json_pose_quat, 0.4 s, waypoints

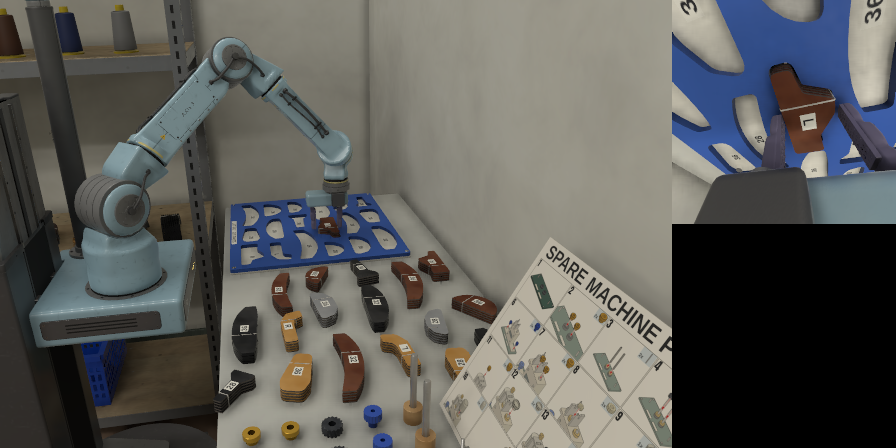R 551 219 814, 0 1 -100, -100 2 0, 54. Base. Camera 350 -1164 1367, 13 92 -37, 99 -15 -3
{"arm": {"position": [0.551, 0.219, 0.814], "rotation": [0.002, -0.699, 0.715, 0.004], "gripper": 0.054}, "base": [0.000, 0.000, 0.000]}

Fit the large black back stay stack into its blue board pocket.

{"arm": {"position": [0.553, 0.205, 0.843], "rotation": [-0.002, -0.704, 0.710, 0.003], "gripper": 0.031}}
